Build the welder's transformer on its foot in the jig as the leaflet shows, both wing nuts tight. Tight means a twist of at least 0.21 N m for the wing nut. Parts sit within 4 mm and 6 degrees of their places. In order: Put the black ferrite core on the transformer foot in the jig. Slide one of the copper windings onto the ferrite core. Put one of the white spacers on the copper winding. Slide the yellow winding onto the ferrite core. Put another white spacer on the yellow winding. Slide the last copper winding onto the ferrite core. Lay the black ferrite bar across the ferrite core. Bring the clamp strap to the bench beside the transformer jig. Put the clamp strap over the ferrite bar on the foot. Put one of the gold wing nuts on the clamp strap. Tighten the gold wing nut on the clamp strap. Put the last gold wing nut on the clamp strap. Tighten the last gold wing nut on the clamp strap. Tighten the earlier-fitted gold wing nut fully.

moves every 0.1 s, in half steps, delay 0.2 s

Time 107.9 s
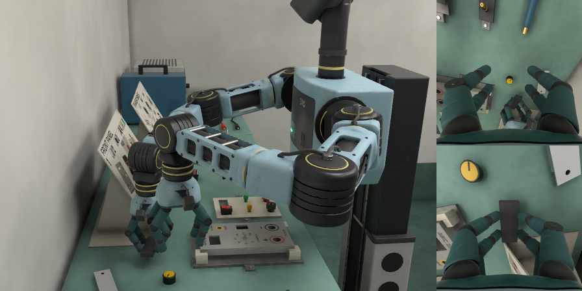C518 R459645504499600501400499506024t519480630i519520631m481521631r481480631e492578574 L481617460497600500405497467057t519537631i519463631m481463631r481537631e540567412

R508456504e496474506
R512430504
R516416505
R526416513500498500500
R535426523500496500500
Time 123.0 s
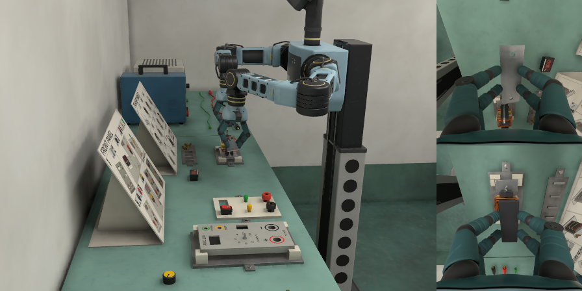C518 R508620696498600501401499489024t519480630i519520631m481521631r481480631e510568774 L512625637489599500401489489024t519520630i519480630m481481630r481520630e569572580

L507568516500500512500
L506568514500500508500
L504568508
L502566504
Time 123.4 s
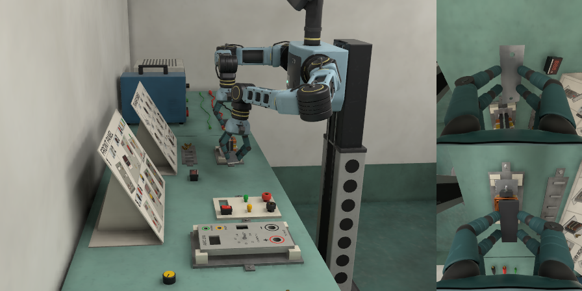C518 R508620696498600501401499489024t519480630i519520631m481520631r481480631e510568774 L513639640480598500402481489024t519520630i519480630m481481630r481520630e569576581

L502554502
L502538502
L502520502
hold
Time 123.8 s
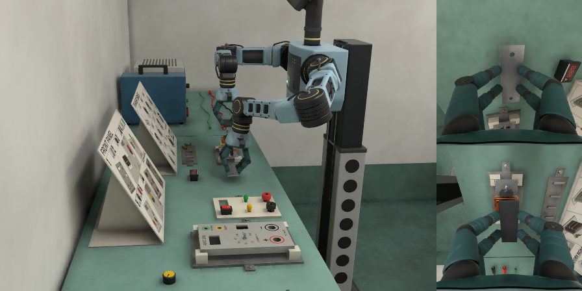C518 R508620696498600501401499489024t519480630i519520631m481520631r481480631e510568774 L513649640480598500403480489024t519520630i519480630m481481630r481520630e568579582

L502502502
hold
hold
hold
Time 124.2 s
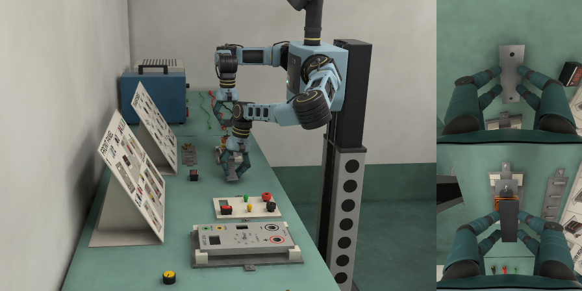C518 R508620696498600501401499489024t519480630i519520631m481520631r481480631e510568774 L513650640480598500403480489024t519520630i519480630m481481630r481520630e568580582

hold
hold
hold
L502498504
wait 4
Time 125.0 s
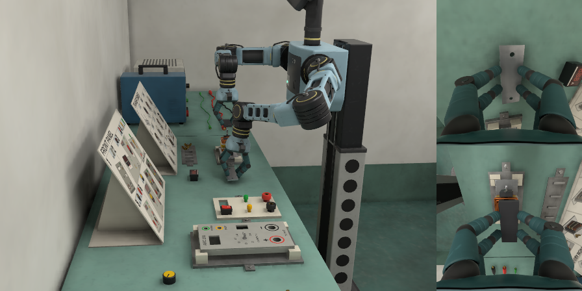C518 R508620696498600501401499489024t519480630i519520631m481520631r481480631e510568774 L513650641480598500403480489024t519520630i519480630m481481630r481520630e568580582

L502500502
L502504502
L502506502
L502506502
L502506502
L502506502
